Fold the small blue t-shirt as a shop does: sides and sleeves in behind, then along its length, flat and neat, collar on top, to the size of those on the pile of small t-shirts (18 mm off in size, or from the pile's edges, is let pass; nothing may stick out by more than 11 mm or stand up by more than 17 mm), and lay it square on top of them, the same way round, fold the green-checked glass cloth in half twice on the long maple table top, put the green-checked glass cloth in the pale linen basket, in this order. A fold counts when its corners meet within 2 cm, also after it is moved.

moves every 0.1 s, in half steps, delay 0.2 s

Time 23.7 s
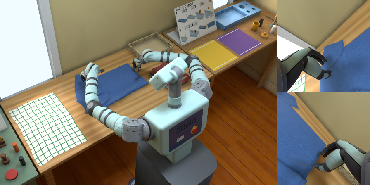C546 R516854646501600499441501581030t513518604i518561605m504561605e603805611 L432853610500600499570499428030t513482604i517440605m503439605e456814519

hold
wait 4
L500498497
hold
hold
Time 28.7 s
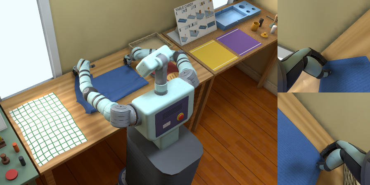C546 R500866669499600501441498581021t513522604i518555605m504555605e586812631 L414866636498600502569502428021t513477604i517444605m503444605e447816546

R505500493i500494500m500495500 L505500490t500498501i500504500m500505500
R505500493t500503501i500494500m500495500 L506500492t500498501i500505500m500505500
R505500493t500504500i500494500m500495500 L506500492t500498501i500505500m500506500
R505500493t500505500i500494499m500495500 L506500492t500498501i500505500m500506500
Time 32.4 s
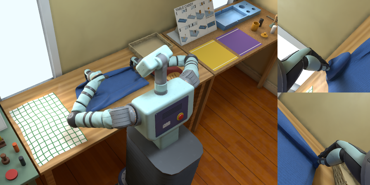C546 R508858659476591533446459574000t514532605i519542606m503540605e605817627 L436843607479594529555535425000t514467606i516458605m506459607e429830510

R512502484510500507500 L532510457507506505500e500514462
R512500484510500507500 L532516457507506505500e504516461
R512502484508500506500 L530520459508506506500e506518459
R512504484508500506500 L530520459508506506500e506516459
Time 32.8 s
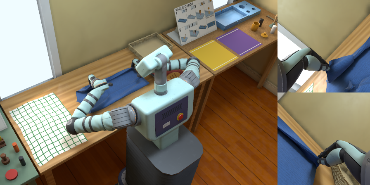C546 R510858656471587540449450570000t514532605i519542606m503540605e609821625 L442845598476590536550543425000t514467606i516458605m506459607e428833501

R511502485510500507500 L529522460507506505500
R509502486508500506500 L527524462507506505500
R509504486507500505500 L526526463507504505500
R508504488507500505500 L524526467507504505500m498508496
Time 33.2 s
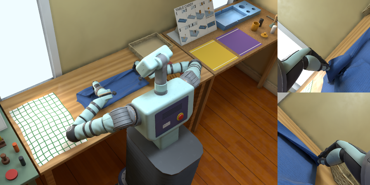C546 R512859652466582546452443567000t514532605i519542606m503540605e612824622 L449850589475587543545550426000t514467606i516458605m506459607e429837491

R507504490507500505500 L523526468506504503500
R506504492504500504500 L519524474504504502500e505504473
R506504492503500503500 L516522479504504502500e504502480
R503502494504500502500 L512516484503502503500e505502485
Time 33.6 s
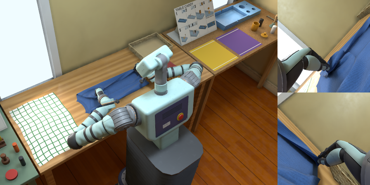C546 R514860650464578550454438563000t514532605i519542606m503540605e614827620 L454856582473584548541555427000t514466606i516461604m504460607e432841482

R502500496 L508510488e503502489
hold
L501500499
R501498499
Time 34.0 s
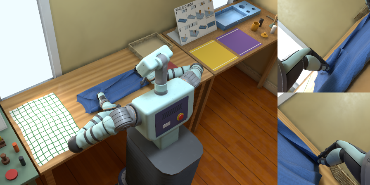C546 R515861649463577552455436562000t514532605i519542606m503540605e615828619 L456860578473582550538557427000t513466606i516460605m503460606e433841478

hold
L500496497
hold
hold
hold
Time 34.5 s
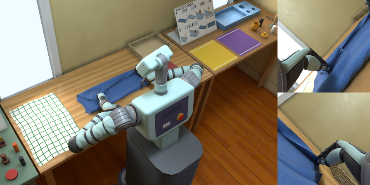C546 R515862649463577552455436562000t514532605i519542606m503540605e615828619 L456860578473582550539557427000t513466606i516460605m503460606e433841478

hold
Rt501516494i497490496m501496498 Lt501482494i501509496m501505497
R501494499t500506497i498500499m500504499 L501496499503500500500t500493497i502501499m500496499
Rt499493499i500512500m500515500 L503492497t499511499i501487501m500483501
R500494497t500487499i500517500m500519500 L502492496t499514499i501482501m500481499
R499492499t500485500i500517499m501516500 L502492496t500514499m501486499
R500492500t500490500i500511499 L503492497t500510499i500489500m501492499
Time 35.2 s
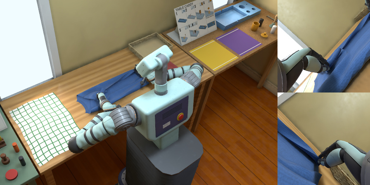C546 R515861649463577552455436562005t513530604i518547606m503548605e615828619 L457860578473582551539558428004t513469605i518454605m503451606e433841478

R501492499t500496500m500504500 L501492499m500496500
Ri500501500 L501492499
R501494499 L503492497
hold
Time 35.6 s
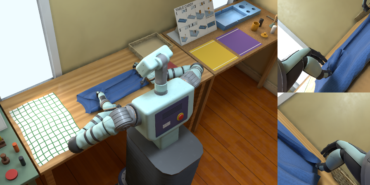C546 R515860649463577552455436562030t513518604i518561605m504561605e615828619 L457859578473582551539558428029t513481604i518440606m504440605e433841478

L500496497
hold
hold
hold
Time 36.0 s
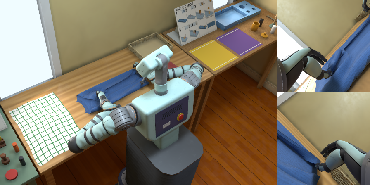C546 R515860649463577552455436562031t513518604i518561605m503561605e615827619 L457858577473582551539558428030t513482604i518440606m503439605e433841478

hold
hold
L501498501
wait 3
R505494493497500500500 L501490499496498498500t500495500i500506500m500505500
R509492486496500498500 L500482500493496495500
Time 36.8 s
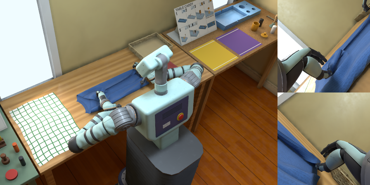C546 R515860649463577552455436562031t513518604i518561605m503561605e615827619 L457858578473582551539558428030t513482604i518440606m503439605e433841478

R513490482496500496500e507486505 L500476500488492492500t500495500i500506500m500505500
R515486478492500494500 L500472500483490491500t500496500i500505500m500505500
R516484479489500491500 L499472501485486489500t500496500m500505500
R515482481486500488500 L495474507485484489500
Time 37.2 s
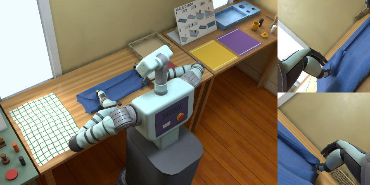C546 R516859647464579550454438564031t513518604i518561605m503561605e616826620 L457855578474585545543552426020t513478604i518445606m503444605e434843481

R512480484484500488500 L492478512484484488500t500496500e522522556
R512480486484500488500 L488482516485482487500t500497499i499504499m500502499e523520558
R512478486485500489500 L484484518486482488500t500499500i500501500m500501500
R510478488485500489500 L482484519485482489500t500499500
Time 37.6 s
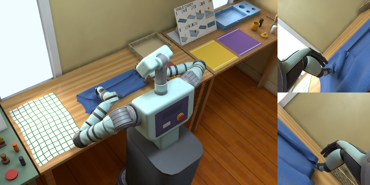C546 R520856643470586541449449570031t513518604i518561605m503561605e618821621 L456851579478592531555538426012t513474604i518449606m503449605e438848491

R509478489484500488500 L482488522485482489500
R509480489482500487500 L482492522486482488500i500499500
R509482489481500485500 L482496519489482488500
R506482489481500485500 L482498519492482488500
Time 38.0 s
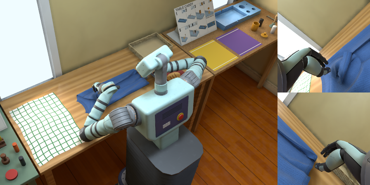C546 R522852640478593530446462575031t513518604i518561605m503561605e618815623 L452848584483597518568524431010t513472604i518450606m503450605e445852504

R505482490479500484500 L479500519492480488500
R505482490479500484500 L479502519492480488500e522496542
R505482490481500485500 L481504520492482488500e515492537
R505484490482500487500 L481504518492484491500
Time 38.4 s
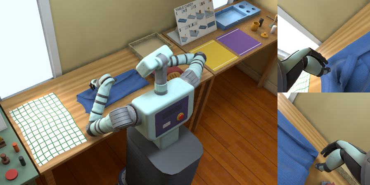C546 R524849638489598516442481579031t513518604i518561605m503561605e616809626 L448848588492599508579511440010t513472604i518449605m503450605e453854515

R505488493485500489500 L484504512493486493500
R503492494490500493500 L491502508497490494500
R502494496 L497500503
R500496497499500499500 L499498499500500500500
